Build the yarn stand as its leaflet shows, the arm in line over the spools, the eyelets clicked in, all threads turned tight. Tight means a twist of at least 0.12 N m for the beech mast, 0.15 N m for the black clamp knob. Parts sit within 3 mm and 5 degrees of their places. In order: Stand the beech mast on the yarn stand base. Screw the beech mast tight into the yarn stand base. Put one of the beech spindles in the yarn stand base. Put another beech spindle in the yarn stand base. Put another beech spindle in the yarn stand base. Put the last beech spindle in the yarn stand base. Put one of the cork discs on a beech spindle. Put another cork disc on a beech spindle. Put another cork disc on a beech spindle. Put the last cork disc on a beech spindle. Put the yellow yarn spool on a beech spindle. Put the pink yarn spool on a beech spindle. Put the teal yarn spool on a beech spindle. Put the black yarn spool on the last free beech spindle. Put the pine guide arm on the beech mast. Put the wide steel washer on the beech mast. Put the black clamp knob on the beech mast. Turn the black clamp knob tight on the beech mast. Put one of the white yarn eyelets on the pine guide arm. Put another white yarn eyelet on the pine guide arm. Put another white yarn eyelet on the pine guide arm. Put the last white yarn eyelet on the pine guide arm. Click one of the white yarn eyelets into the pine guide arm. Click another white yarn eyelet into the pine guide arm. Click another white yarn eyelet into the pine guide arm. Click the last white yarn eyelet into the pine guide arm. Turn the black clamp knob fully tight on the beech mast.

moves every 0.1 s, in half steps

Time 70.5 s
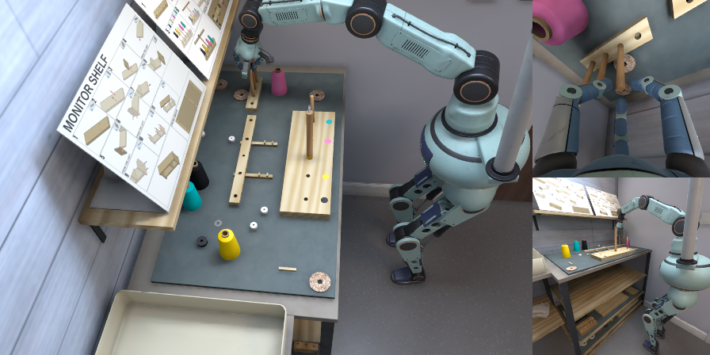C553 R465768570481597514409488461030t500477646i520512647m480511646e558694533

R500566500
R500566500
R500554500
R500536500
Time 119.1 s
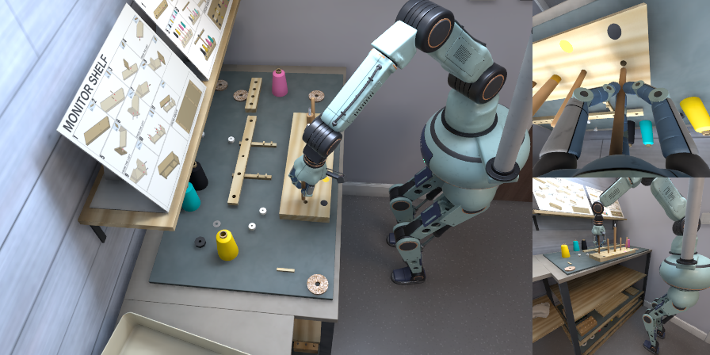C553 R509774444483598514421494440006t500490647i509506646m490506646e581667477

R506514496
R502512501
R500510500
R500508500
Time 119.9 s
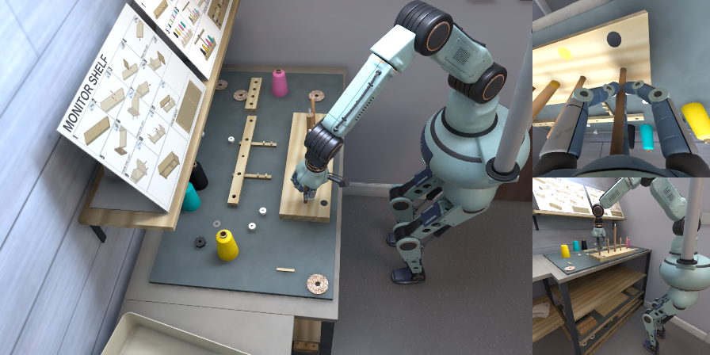C553 R511778444483598515421495440006t500490647i510506646m490506646e580668476

hold
R499506502496500494500t500513493i486490491m513491492
R499510502490500489500t500511494i488491492m511493494
R496514503484500483500t500510495i490492494m509494495
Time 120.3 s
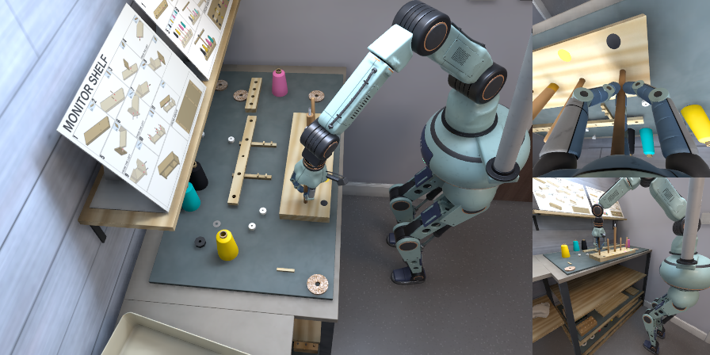C553 R511779444489599510420497440006t500490647i510506646m490506646e579669477

R496518505483500481500t500509495i491493494m508495495
R496518503485500484500t500508496i492493495m507495496
R499520502490500489500i493493495
R500524500495500493500t500507497i494494496m507495497
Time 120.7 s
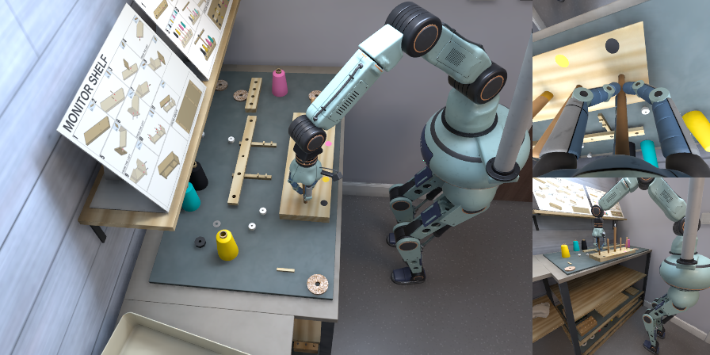C553 R510781444499600500420499440006t500490646i510505646m488506646e575671480

R500530500t500506497m507496497
R500534500i493497497
R500536500i493500498
R499538497t500505498
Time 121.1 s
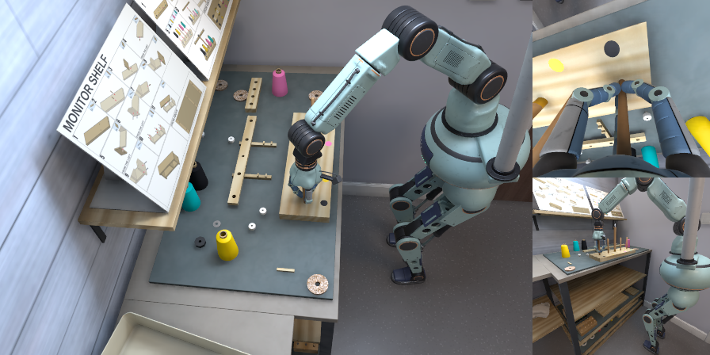C553 R510785444499600500420499440006t500491646i511503645m488506647e573673479

R499536497
Ri493499497m509496496
R498526499t500505498
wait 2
R500524500t500503499i496500499m504498498
Rt500501500i499500500m500500501
R498522499t500498500i502501500m498501500
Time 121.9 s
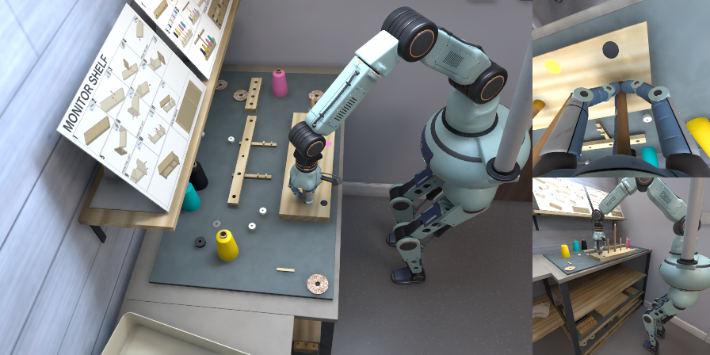C553 R510786444498600500420499440008t500490647i511503646m487506647e573674479

R498516499t500496500i504502500m497502500
R500500500t500488499i509507500m492506499
R500478500t500477499i520514500m482512499
R500440500t500471500i524517501m477515500
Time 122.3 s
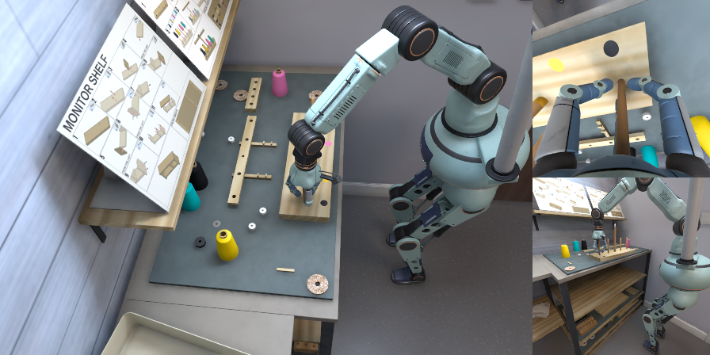C553 R510783444499600500420500440037t500473646i523511646m476513647e574673479

R500406500
R502394501
R504402502
R505426504
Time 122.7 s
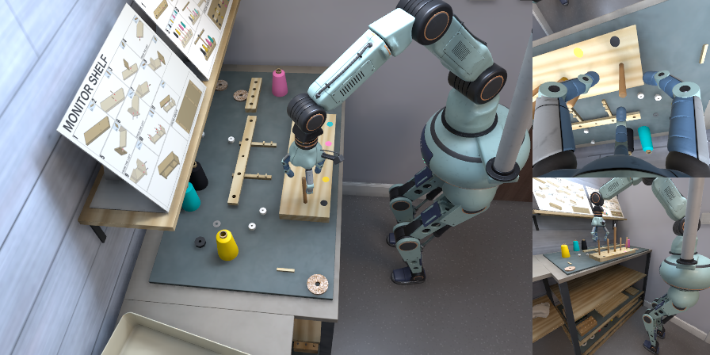C553 R511761444499600500420499440071t500456646i538521646m462522647e581665483

R513452511497502501500
R538474532496504505500
R561490554495506506500
R574504569493508505500
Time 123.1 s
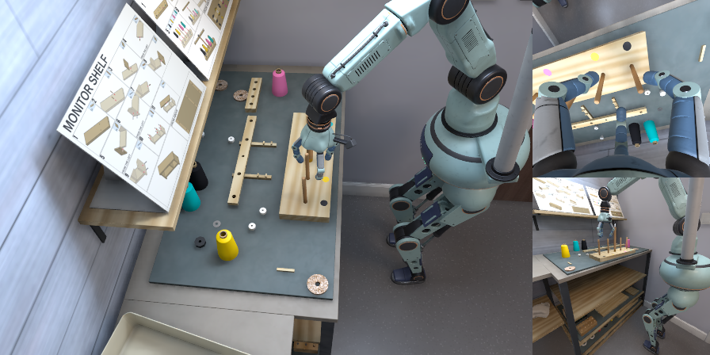C553 R518756450496600497419495442072t500456646i538521646m462522647e590656489

R575514578494510504500
R569520582495510502500
R561526585496510498500
R554530590497510496500
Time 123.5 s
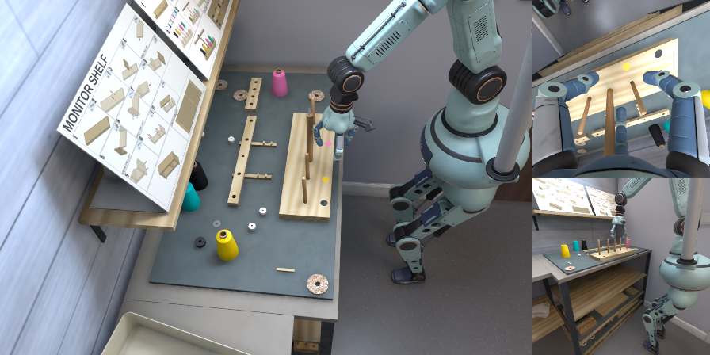C553 R533760468493600492415491449072t500456646i538521646m462522647e604648499

R548532594498508495500
R540534597499508493500
R529534601502508492500
R518534602503508490500
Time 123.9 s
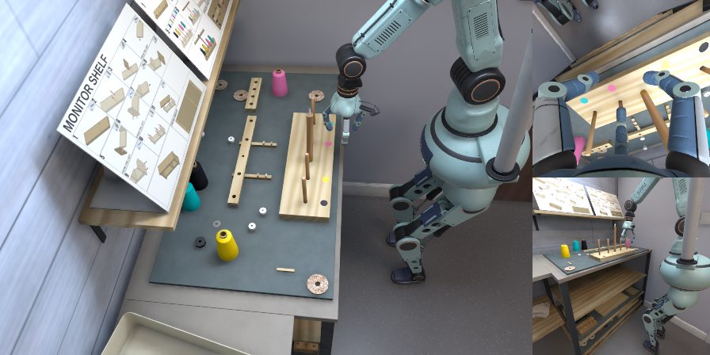C553 R543768493498600491411494455072t500456646i538521646m462522647e608646505

R511532603504508491500
R502530603506508492500
R495530607506508492500
R488528608505508494500
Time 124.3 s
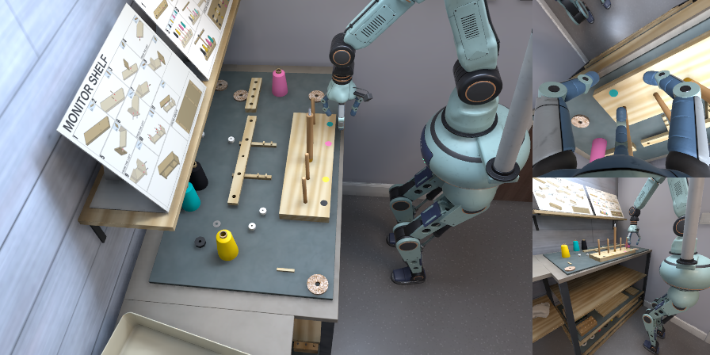C553 R543775516504600493408501461072t500456646i538521646m462522647e602649510

R482526607506508496500
R478524607508506497500
R473522607507506499500
R468520604506508501500
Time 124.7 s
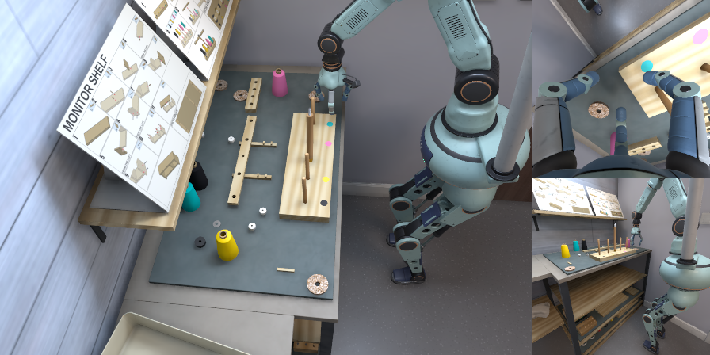C553 R538780539505600496406503466072t500456646i538521646m462522647e593654518

R465522605505508503500
R464524603506506505500
R466526594506506505500
R473532574504504506500
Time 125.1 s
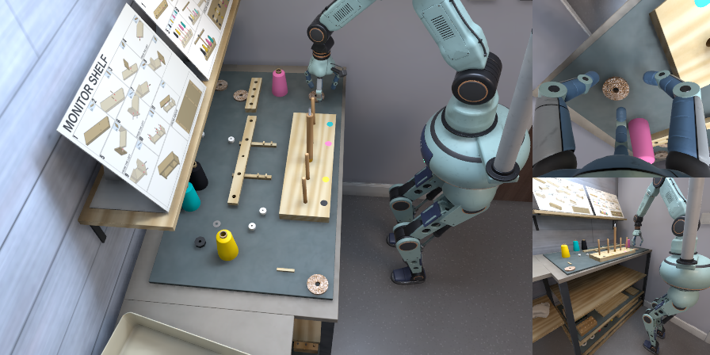C553 R531785560502600499404501471072t500456646i538521646m462522647e585661529

R483534545502502505500
R490522522
hold
hold
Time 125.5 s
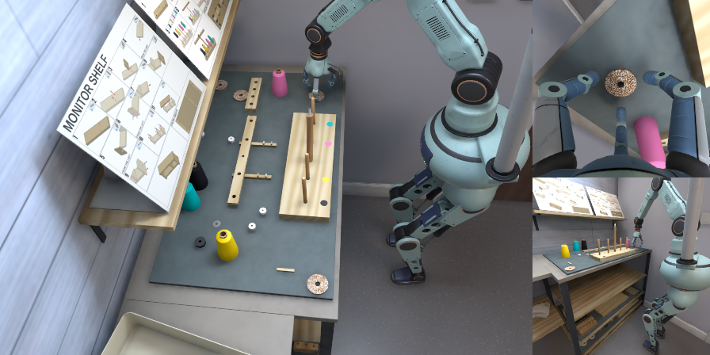C553 R529789564500600499404500471072t500456646i538521646m462522647e582665533

hold
R496512505
R493524510
R494524508
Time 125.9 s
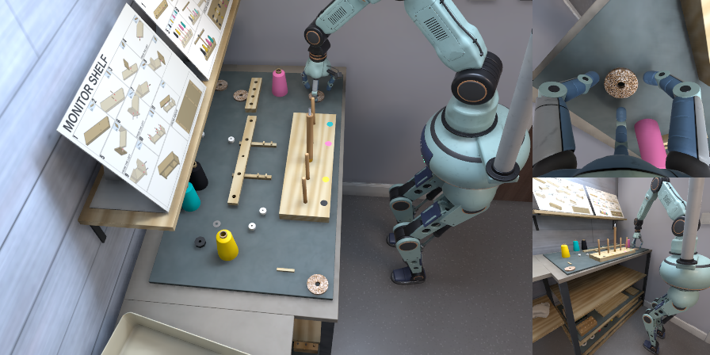C553 R528792566500600499404500471072t500456646i538521646m462522647e580667534

R496520503
R500516500
R500514500
R500508500
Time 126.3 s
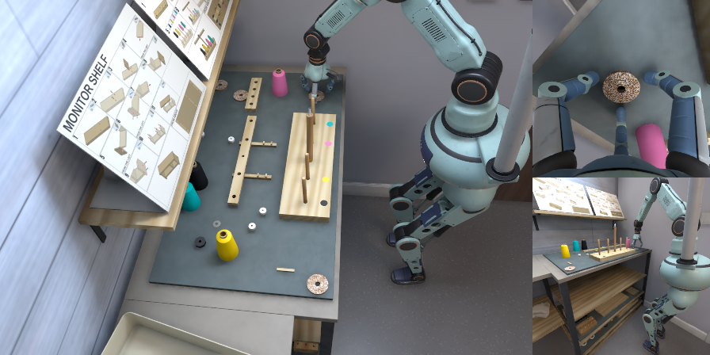C553 R528796566500600499404500471072t500456646i538521646m462522647e578669535

hold
hold
R500500500t500506500i495497500m505497500
Rt500512500i490494500m511494500
Rt500512500i490494500
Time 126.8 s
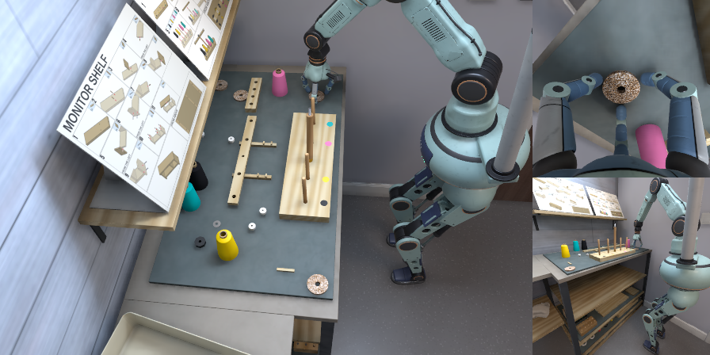C553 R528796566500600500404500471058t500464647i532518647m468519647e578669535

Rt500512500i489494500m511494500
Rm507496500
Rt500504498i493497497m507495497
R500500500i494497497
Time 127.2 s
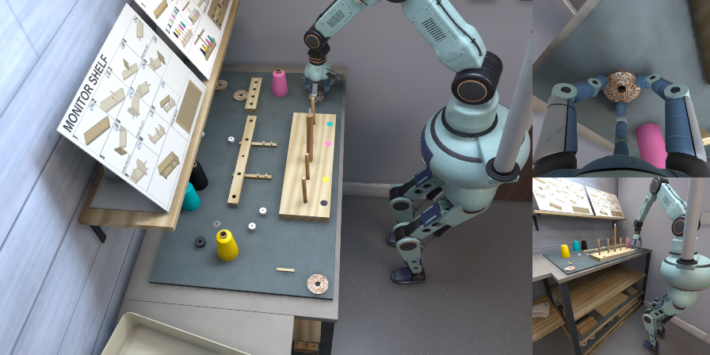C553 R528795566500600500404500471044t500471646i526515646m474515646e578669535

R500490500t500507498i491495497m510494497
R499476497t500507499i492495498m509495498
R499452484504504502500i491495498m509495498
R495436469505506503500t500509498i490494497m509494497
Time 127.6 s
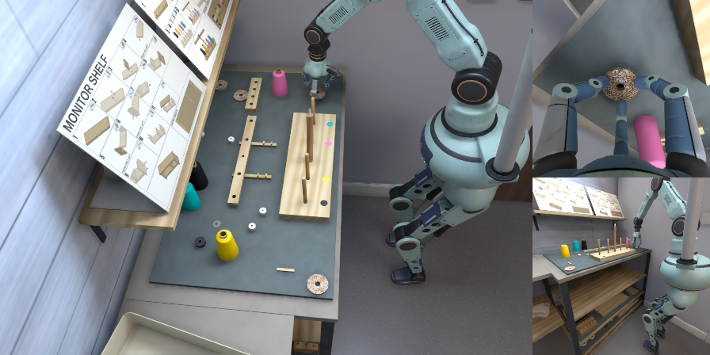C553 R527790564499600501404499473041t500471647i526515646m477514646e581665532

R491428454505510503500t500509497i488494496m510494496
R486426442504512500500t500510496i487493495m511493495
R483428439503512499500t500511496i486492495m512492495
R480428435500512500500t500512496i485492494m513491494
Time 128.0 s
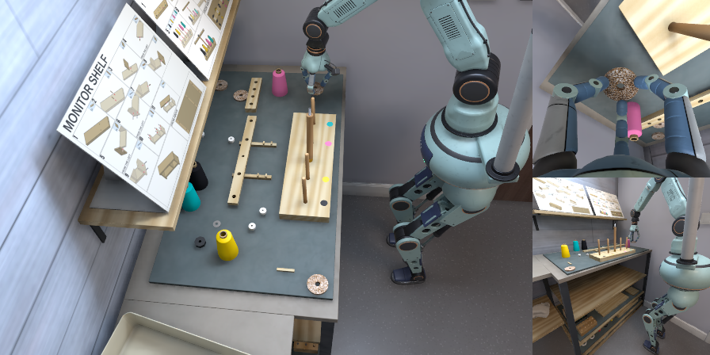C553 R524772551498600505402499482041t500471646i526514647m477515646e589657523

R480430435498514499500t500513495i484491493m514491493
R478432434496514498500t500514495i483490492m515490493
R479436437495514497500i481490492m516489492
R480444444492512498500t500515494i480489491m517489492
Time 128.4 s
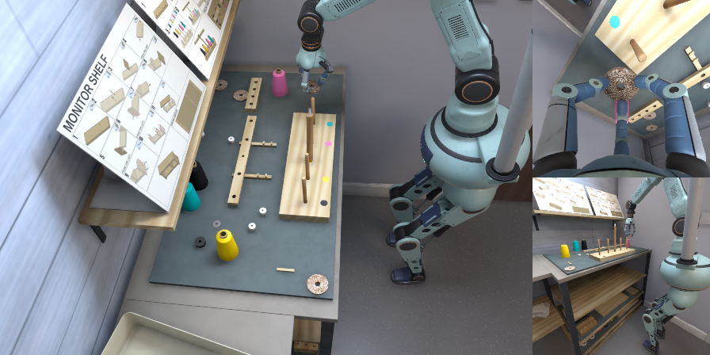C553 R520757537500600503400500492041t500471646i526514647m478515646e594653516

R485462457494510499500t500516494i479489491m518488491
R492482472496508500500t500517493i478488489m519487490
R497496488
R499500497498500499500
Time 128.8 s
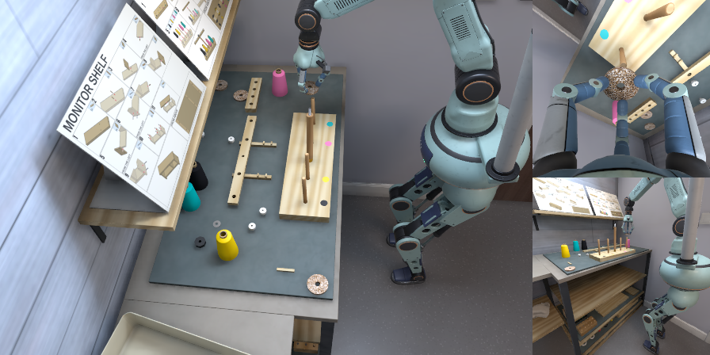C553 R518753531500600500400500497041t500471646i527514647m478515646e595652514

hold
hold
R506510483
R511518468
